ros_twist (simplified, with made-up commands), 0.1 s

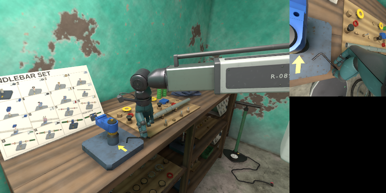R 510 355 41, -51 9 -86, 78 -37 -50, 16, tips 15 33 122, 23 63 123, 7 63 123, -9 31 78, -18 32 70. Base. Camera 16 683 433, 78 -52 -36, -55 -84 2

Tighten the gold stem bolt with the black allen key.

twist: {linear: {x: -0.018, y: 0.005, z: -0.026}, angular: {x: 0.00, y: 0.00, z: 0.00}}
gripper: {position: 0.016}
thumb: {thumb_x: 0.000, thumb_y: 0.000, thumb_z: 0.000}
index: {index_x: 0.000, index_y: 0.000, index_z: 0.000}
middle: {middle_x: 0.000, middle_y: 0.000, middle_z: 0.000}
ring: {ring_x: 0.000, ring_y: 0.000, ring_z: 0.000}
little: {little_x: 0.000, little_y: 0.000, little_z: 0.000}
cmd_vel: {linear: {x: 0.000, y: 0.000}, angular: {z: 0.00}}
